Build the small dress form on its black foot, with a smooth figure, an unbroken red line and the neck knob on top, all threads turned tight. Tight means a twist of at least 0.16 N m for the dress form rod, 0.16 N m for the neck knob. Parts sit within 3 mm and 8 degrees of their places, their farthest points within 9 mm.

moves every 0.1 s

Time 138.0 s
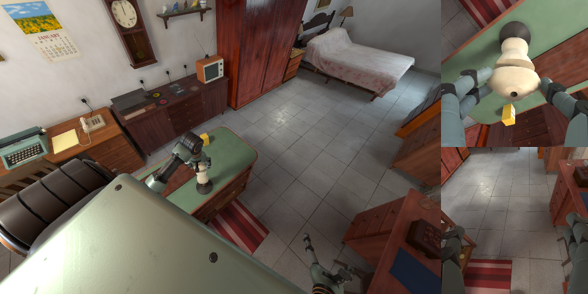C551 R592665259558550564573503432126t500425646i512574647m488574647e517606160 L468667353499599514400500492059t500540645i512464647m488464646e418626285 E530552

L498515500
L497513500
L498511501
L498510501500500501500
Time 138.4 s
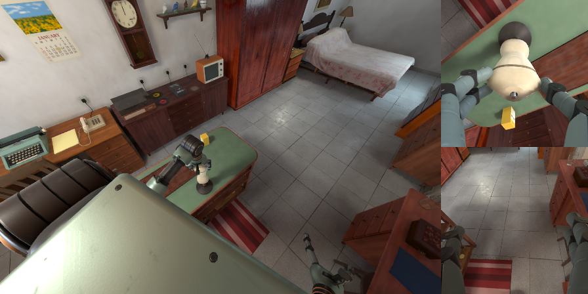C551 R592665259558550564573503432126t500425646i512574647m488574647e517606160 L468672353499599514400500492059t500540645i512464647m488464646e419627283 E530552

L499509501
L498507501500500501500
L498505501500500501500
hold
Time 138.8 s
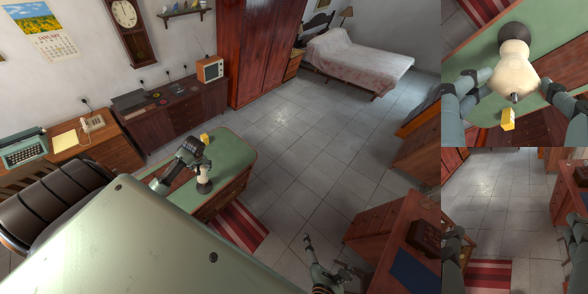C551 R592665260558550564573503432126t500425646i512574647m488574647e517607160 L468673353498599514400499491059t500540645i512465646m488464646e421628283 E530552

L497505501500500501500
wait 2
Lt500483497i500513498m500513498
Lt500494500i500505500m500504500
L497503501t500501500i500499500m500499500
Lt500502500i500498500m500498500
L498502501t500503500i500497500m500497500
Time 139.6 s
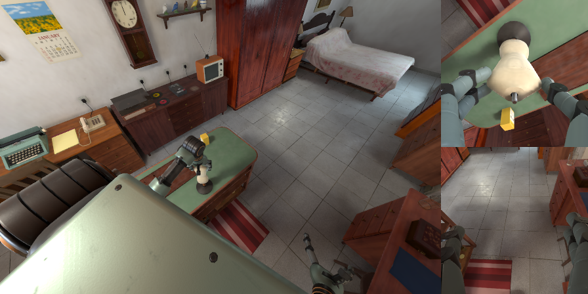C551 R592665260558550564573503432126t500425646i512574647m488574647e517607160 L468673353497599514400498491063t500543645i512463646m488462646e421628282 E530552

L498500500t500504500i500496500m500496500
L498495499t500511500i500485500m500485500
L498490497t500510500i500483500m500483500
L496488490499500498500i500488500m500489500
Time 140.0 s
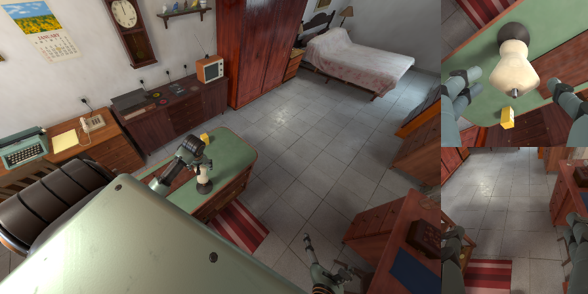C551 R592665259558550564573503432126t500425646i512574647m488574647e517606160 L468670352497599514400498491087t500553646i512448647m488448647e421628282 E530552

L493490482498499497500i500496500
L485497473496496496500
L477504468495493496500t500492500i500504500m500504500
L467511470493490497500t500485500i500512500m500512500
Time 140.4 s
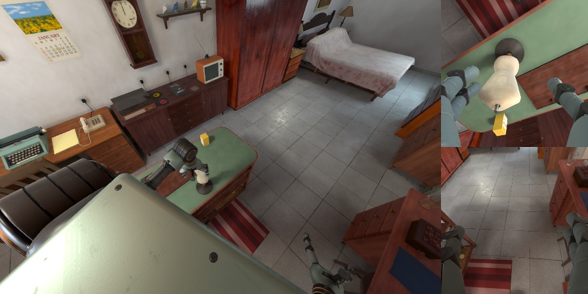C551 R592665259558550564573503432126t500425646i512574647m488574647e517606160 L462669340501600509401503484084t500550646i512448647m488449647e408623279 E530552

L460516476491487498500t500487500i500512500m500512500
L457518488492485500500t500493500i500512500m500512500
L456519499493483502500i500512500m500512500
L457520509494482503500t500498500i500512500m500512500
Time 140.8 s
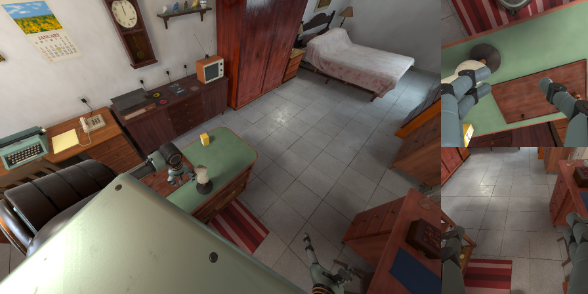C551 R592665260558550564573503432126t500425646i512574647m488574647e518607160 L448675336500600499406500465062t500541646i512462647m488462647e389609283 E530552

L457521515496481504500t500493500i500510500m500510500
L455523518497480504500t500489500i500505500m500505500
L453524518497480503500t500497500
L450524516498480501500t500492498i500508498m500508498
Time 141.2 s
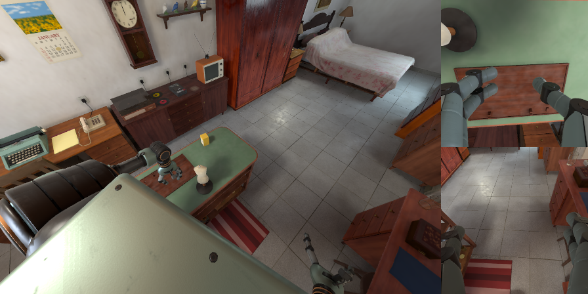C551 R592665259558550564573503432126t500425646i512574647m488574647e518606160 L429683342496600493420493440045t500532646i512470647m488470647e383601288 E530552

L449523514499480500500t500497500i500502500m500502500
L447522512500480500500t500490498i500507499m500506499
L446520511500480500500t500500501i500498501m500497501
L446519510501481500500
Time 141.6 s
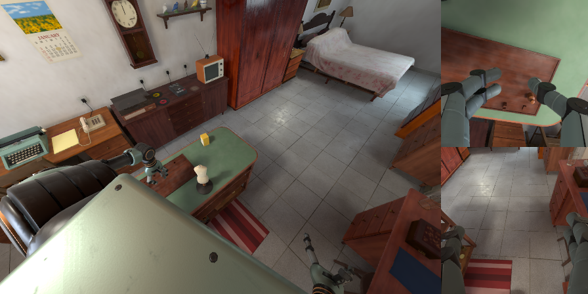C551 R592665259558550564573503432126t500425646i512574647m488574647e518607160 L406692347499600491443492418035t500527645i512475646m488474646e379595291 E530552

L444518511503480500500
L444517511504481501500i500498500m500499500
L443516510504481501500
L447515508504482501500
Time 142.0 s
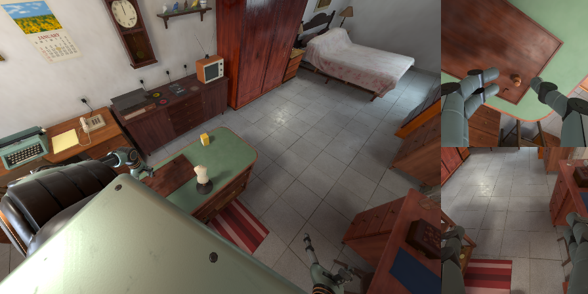C551 R592665259558550564573503432126t500425646i512574647m488574647e518607160 L384698350501600496468497405040t500529646i512472647m488472647e379593292 E530552

L452513507504484502500
L463510506503488502500
L473508505502492501500
L485505505502496501500
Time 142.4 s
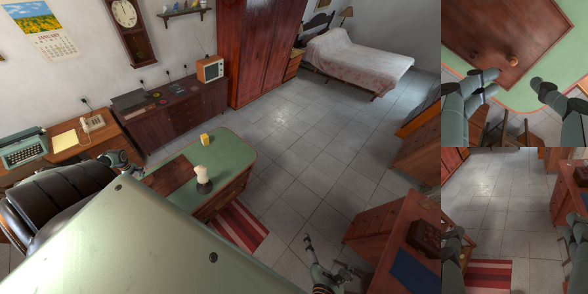C551 R592665259558550564573503432126t500425646i512574647m488574647e518607160 L371701351500600500483500401040t500529646i512472647m488472647e380595293 E530552

L492504504501498501500
hold
hold
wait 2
L497504504
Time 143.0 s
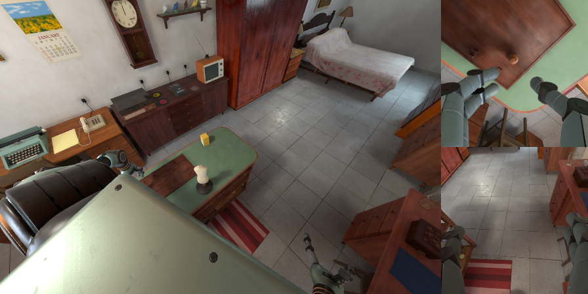C551 R592665259558550564573503432126t500425646i512574647m488574647e518607160 L371701351500600500484500401040t500529646i512472647m488472647e380595293 E530552

hold
hold
hold
R497503503 L496506504
R497509503e521509490 L496512504e491496497
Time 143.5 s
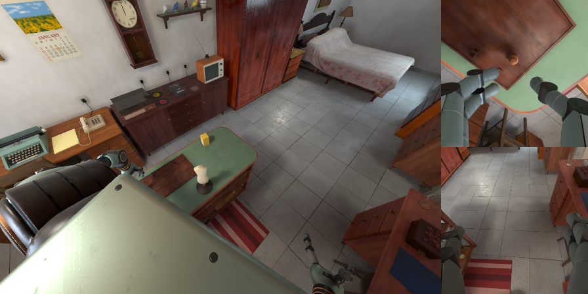C551 R592665259558550564573503432126t500425646i512574647m488574647e518607160 L371701351500600500484500401040t500529646i512472647m488472647e380595293 E530552

R497518503e521518490 L496521504e490505497
R497525502e521524490 L496528504e491512496
R497525502e521523490 L495528504e492513496
R497524502e520523490 L495527503e492511496
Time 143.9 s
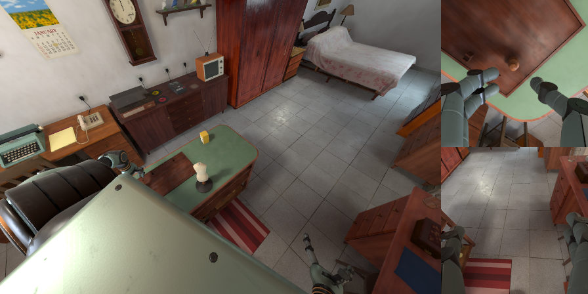C551 R592666259558550564573503432126t500425646i512574647m488574647e519608160 L372702351500600500484500401040t500529646i512472647m488472647e381597293 E530552

R497518502e520521489 L496521504e488505497
R497509502 L496512504
hold
hold
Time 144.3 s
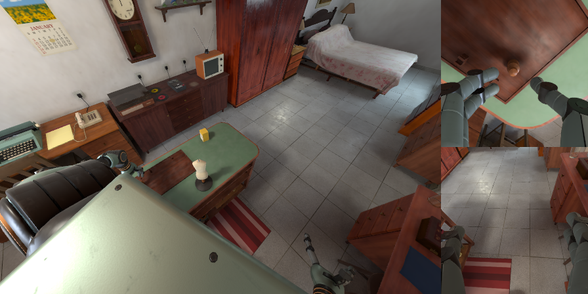C551 R592665259558550564573503432126t500425646i512574647m488574647e519606159 L372701351500600500484500401040t500529646i512472647m488472647e380595293 E530552

hold
hold
L496506504
L496509504
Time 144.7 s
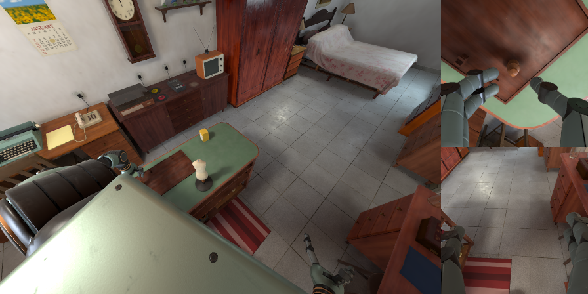C551 R592665259558550564573503432126t500425646i512574647m488574647e519607159 L372702351500600500484500401040t500529646i512472647m488472647e380595293 E530552

L496515504
L496521504
L496525504500500500500
L495526504
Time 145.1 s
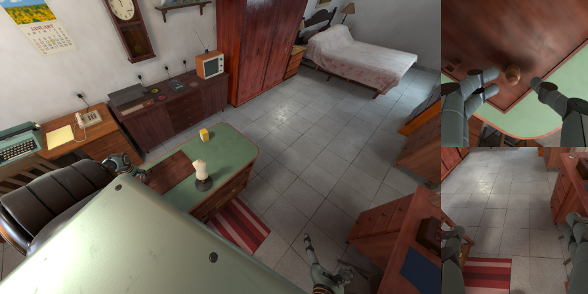C551 R592665259558550564573503432126t500425646i512574647m488574647e519607159 L372709351500600500484500401040t500529646i512472647m488472647e386602294 E530552

L495523504
L495519504t500495500i500504500m500504500
L495514504i500505500m500505500
L495510504t500494500i500505500
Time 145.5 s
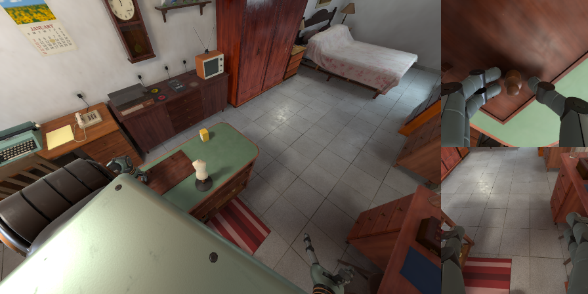C551 R592665259558550564573503432126t500425646i512574647m488574647e519607159 L372714351500600500484500401034t500526646i512475647m488475647e392607297 E530552

Lt500494500i500505500m500505500
Lt500494500i500505500m500505500
Lt500494500i500505500m500505500
Lt500494500i500505500m500505500
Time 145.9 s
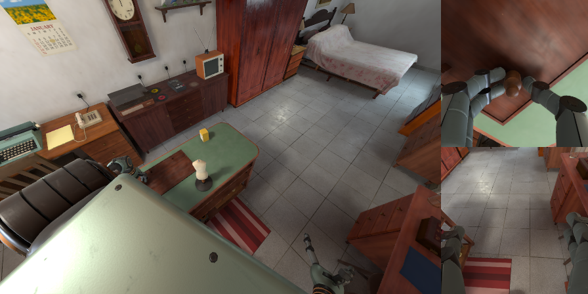C551 R592665259558550564573503432126t500425646i512574647m488574647e519607159 L372715351500600500484500401020t500518646i512481647m488481646e393607298 E530552

Lt500495500i500505500m500505500
Lt500495500i500505500m500505500
Lt500499500i500505500m500505500
Lt500497498i500502499m500501499
Lt500492497i500505498m500504498
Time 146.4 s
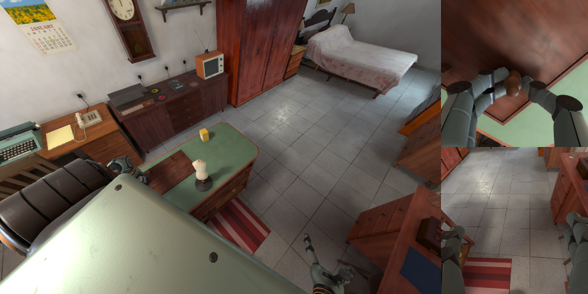C551 R592665259558550564573503432126t500425646i512574647m488574647e519607159 L372715351500600500484500401014t500516646i512484647m488485647e393607298 E530552

Lt500486495i500508497m500507497
Lt500486494i500510496m500509496
Li500511496m500510497
Lt500488495
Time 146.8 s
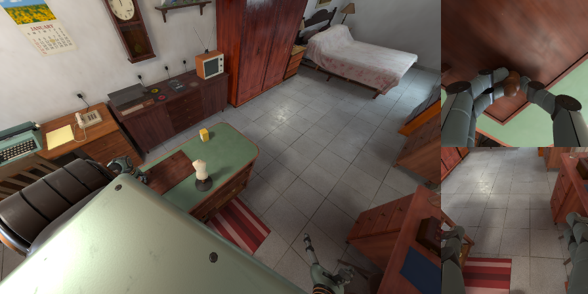C551 R592665259558550564573503432126t500425646i512574647m488574647e519607159 L372715351500600500484500401011t500513645i512484647m488485646e393607298 E530552

hold
R497500503 Lm500510496
R497496503e520496491 L495500504e489490489
R497488503e520488491 L495493504e489482489
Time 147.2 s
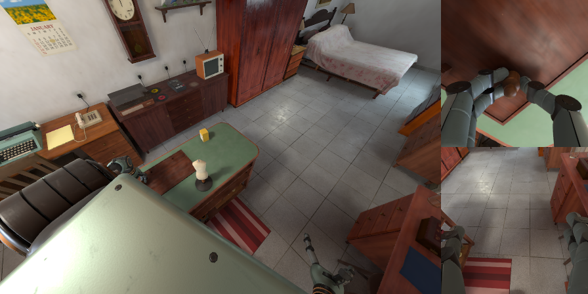C551 R592665259558550564573503432126t500425646i512574647m488574647e519607159 L372715351500600500484500401011t500513645i512485647m488485646e393607297 E530552

R497480502e520480490 L495484504e488474489
R497474502e520477489 L495479504e485469487
R497474502e520477489 L495478504e484469487
R496477503e520478490 L496481504e486471488
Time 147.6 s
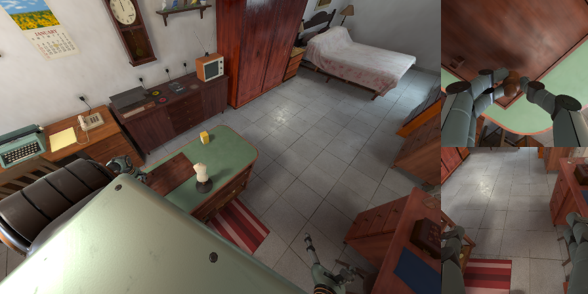C551 R592664259558550564573503432126t500425646i512574647m488574647e518606159 L371713351500600500484500401011t500513645i512485647m488485646e391606297 E530552

R496479503e520479491 L496483504e488472489
R497480503e521480491 L495484505e490473490
R497483503e521480491 L495487504e492475492
R497490503e521485492 L495494504e496481493
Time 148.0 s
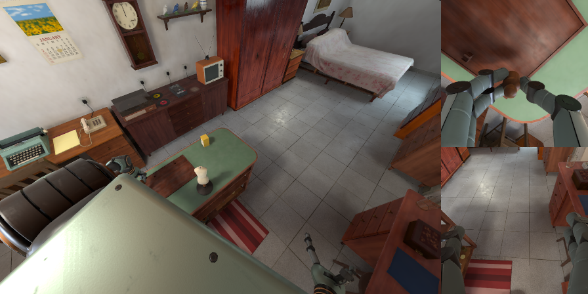C551 R592664259558550564573503432126t500425646i512574647m488574647e518605159 L371713351500600500484500401011t500513645i512485647m488485646e391605297 E530552

L495501504
hold
hold
hold
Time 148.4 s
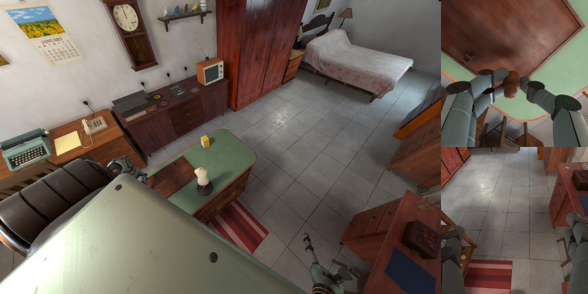C551 R592665259558550564573503432126t500425646i512574647m488574647e518607160 L372715351500600500484500401011t500513645i512485647m488485646e393607298 E530552

hold
L500502505500498500500
L507498505500496500500
L518492505499491500500
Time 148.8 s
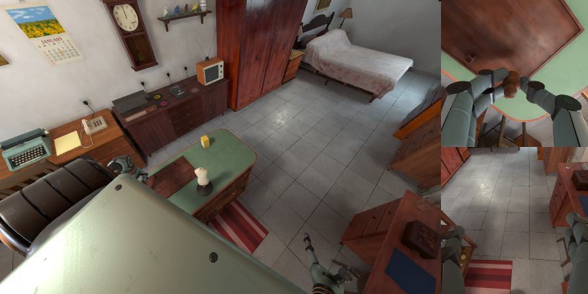C551 R592665259558550564573503432126t500425646i512574647m488574647e518607160 L373714351500600500486500401011t500513645i512485647m488485646e391607297 E530552

L529486504498487500500
L540479504498483500500
L546476504499481500500
L549474504499479500500
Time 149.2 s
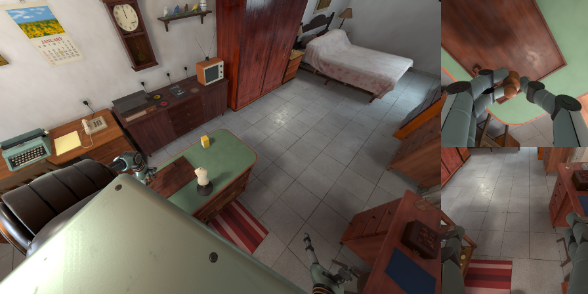C551 R592665259558550564573503432126t500425646i512574647m488574647e518607160 L389705352499600498509498400011t500513645i512485647m488485646e385602292 E530552

L549474504499479500500
R496500503 L549473504499479500500
L549474503499480500500
L547473502500480500500
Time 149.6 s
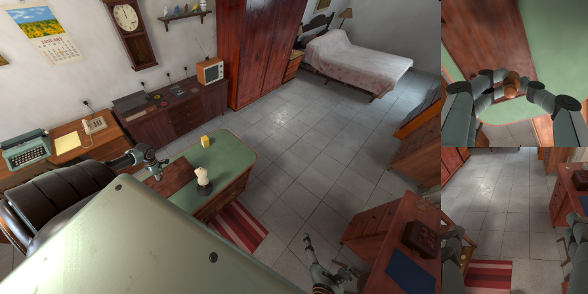C551 R592665259558550564573503432126t500425646i512574647m488574647e518607160 L407695352499600497533497406011t500513645i512485647m488485646e382599291 E530552

L548472502500479500500t500490496i500510496m500508497
L548472501500479500500t500492497i500508497m500507498
L548473501500479500500
L548473500501479500500
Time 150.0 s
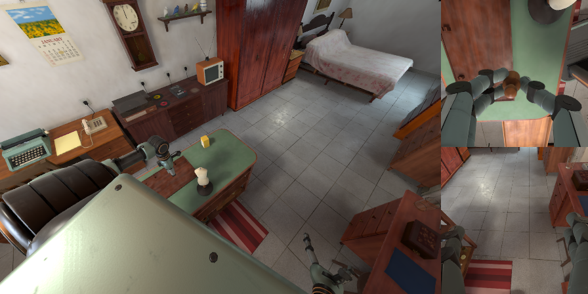C551 R592665259558550564573503432126t500425646i512574647m488574647e518607160 L430681352500600497562498421011t500513645i512485647m488485646e385602293 E530552

L547473500501479500500
L546475500500480500500
L546477501500480500500
L546482501501480499500
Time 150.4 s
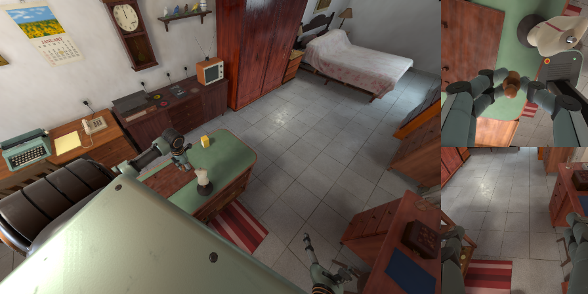C551 R592665259558550564573503432126t500425646i512574647m488574647e518607160 L450670352500600498582499442011t500513645i512485647m488485646e397613293 E530552

L546486502501480499500t500491496i500509497m500508497
L538493502501483500500
L528499503501488500500t500490496
L516504502500493500500
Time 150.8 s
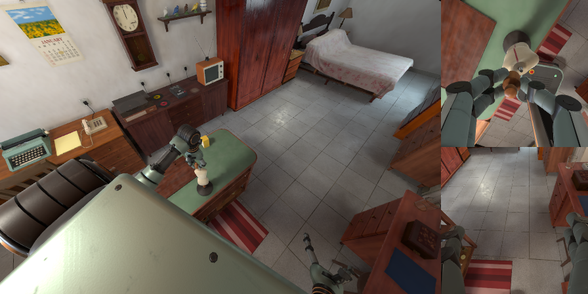C551 R592665259558550564573503432126t500425646i512574647m488574647e517607160 L466666353500600500593500464011t500514645i512485647m488485646e416624292 E530552

L506505501500497500500
hold
L499503500
hold
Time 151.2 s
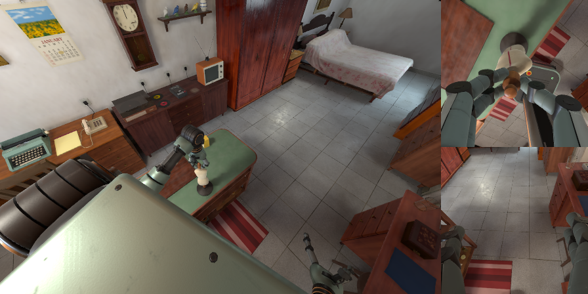C551 R592665259558550564573503432126t500425646i512574647m488574647e517607160 L469667353500600500594500467011t500514645i512485647m488485646e420625292 E530552

hold
hold
hold
L497501501
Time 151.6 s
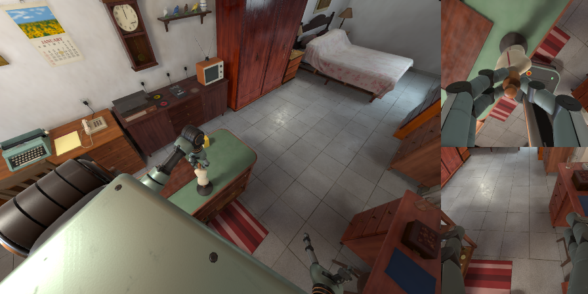C551 R592665259558550564573503432126t500425646i512574647m488574647e517607160 L469667353500600500594500467011t500514645i512485647m488485646e420626292 E530552

L496501501
hold
hold
L498502500
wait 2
L498502500
L498503500
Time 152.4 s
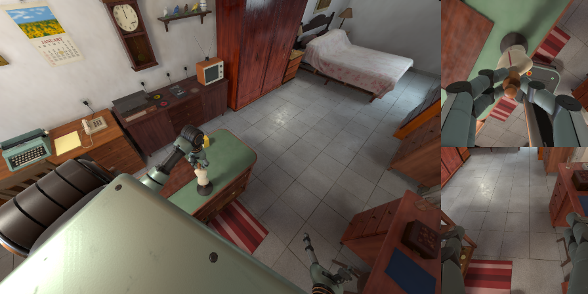C551 R592665259558550564573503432126t500425646i512574647m488574647e517607160 L468667353500600500594500467011t500514645i512485647m488485646e419625292 E530552

L499505500
L499506500
L498507500
L498507500
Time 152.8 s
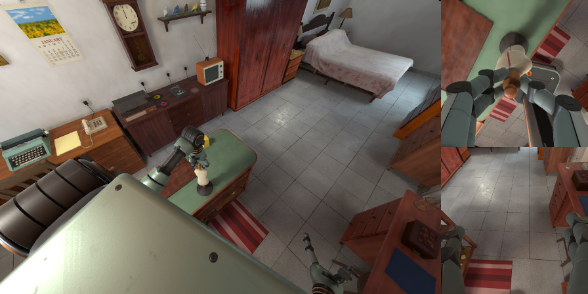C551 R592665259558550564573503432126t500425646i512574647m488574647e517607160 L469668353500600500594500467011t500514645i512485647m488485646e420626291 E530552

L498507501
L498506501
L498505500
hold
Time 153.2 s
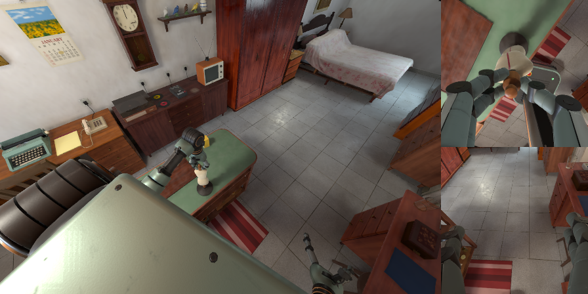C551 R592665260558550564573503432126t500425646i512574647m488574647e517607160 L469670353500600500594500467011t500514645i512485646m488485646e421626291 E530552

hold
L498502500500511500500
L498502500500524500500
L497502500500539500500
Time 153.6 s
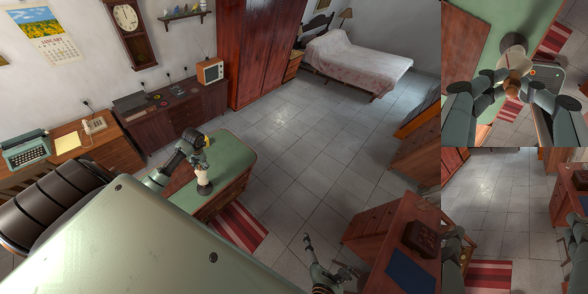C551 R592665260558550564573503432126t500425646i512574647m488574647e517607160 L469670353500600500588500452011t500514645i512485646m488486646e421626290 E530552

L497502500500550500500
L497502500499557500500
L497502500499558500500
L497502500500558499500t500489495i500509496m500509497
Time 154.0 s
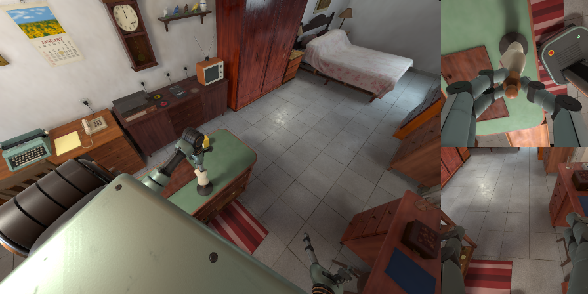C551 R592665260558550564573503432126t500425646i512574647m488574647e517607160 L468670353500600500542500409011t500514645i512485646m488486646e420626291 E530552

L497502500500557499500
L496502500500556500500
L497502501500558500500
L497502501500557500500
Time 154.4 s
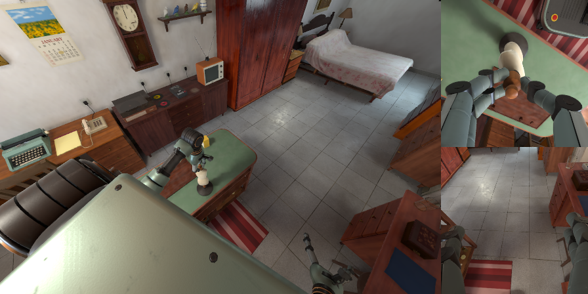C551 R592665259558550564573503432126t500425646i512574647m488574647e517607160 L468670353500600500454500411011t500514645i512485646m488486646e420626290 E530552

L497502501499557500500
L497502501499558500500
L497502502500557500500
L498502502500558500500
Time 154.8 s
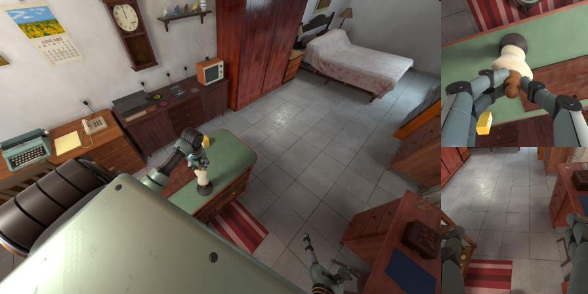C551 R592665259558550564573503432126t500425646i512574647m488574647e517607160 L467670353500600499404500472011t500514645i512485646m488486646e419626291 E530552

L498502501500557500500
L498502501500558500500
L498502501500558500500
L499502501500558500500t500490497i500507498m500507498
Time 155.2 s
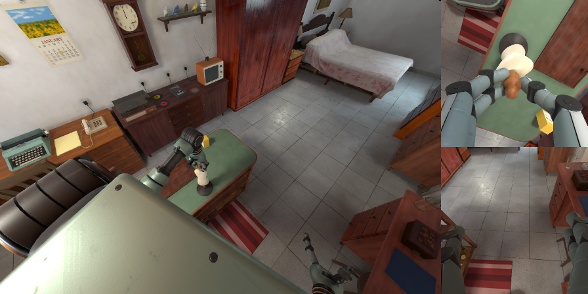C551 R592665259558550564573503432126t500425646i512574647m488574647e517607160 L467670354500600500409500541011t500514645i512486646m488486646e420626291 E530552

L499502501500558500500t500492497i500506498m500505498
L499502501500557500500
L499503501500556500500t500491496i500507498m500506498
L499503500500546500500t500492497i500506498
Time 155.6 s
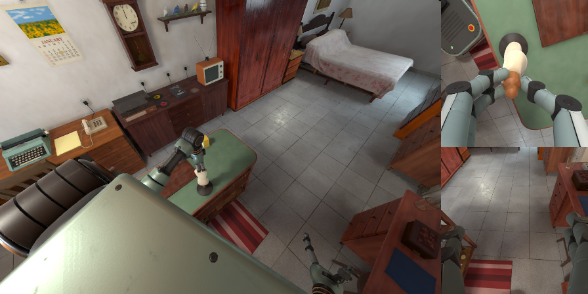C551 R592665260558550564573503432126t500425646i512574647m488574647e517607160 L468670354500600500476500597011t500514645i512485646m488486646e420626291 E530552

L499502500500534500500t500491497i500507498
L498502500500519500500t500490496i500508497m500508497
Lt500488495i500509497
hold
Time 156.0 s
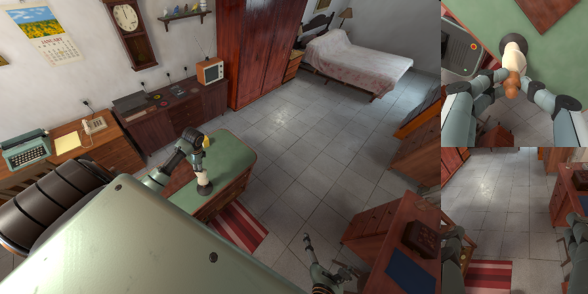C551 R592665259558550564573503432126t500425646i512574647m488574647e517607160 L468670354500600500508500600011t500514645i512485646m488486646e420626291 E530552

Lt500492497i500506498m500505498
Lt500494498i500504499m500504499
L498502500500501500500t500498500i500502500m500501500
Lt500501500i500499500m500499500
L498503500500488500500t500502500i500498500m500498500
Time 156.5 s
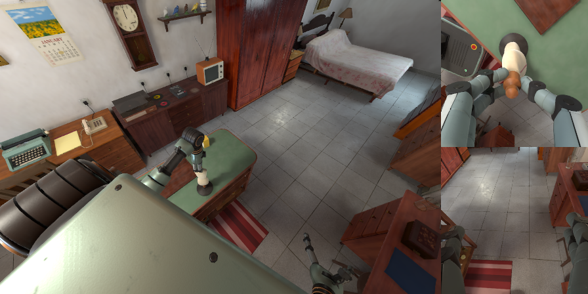C551 R592665260558550564573503432126t500425646i512574647m488574647e517607160 L468670354499600500507500600014t500515646i512484646m488485646e421626291 E530552

L497503500500472500500t500503500i500497500m500497500
L497502500500456500500t500504500i500495500m500496500
L497502500500448500500t500506499i500493500m500494500
L497502500500443500500i500496500m500496500
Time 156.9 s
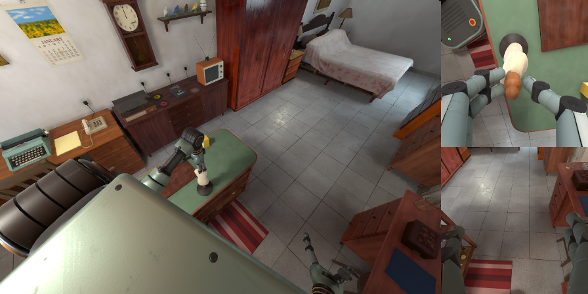C551 R592665259558550564573503432126t500425646i512574647m488574647e517607160 L468670354499600500446500584024t500521646i512479646m488480646e421626291 E530552

L497502500501442500500i500499500m500498500
L497501499501442500500t500501500
L498501499500442499500
L498502499500442499500
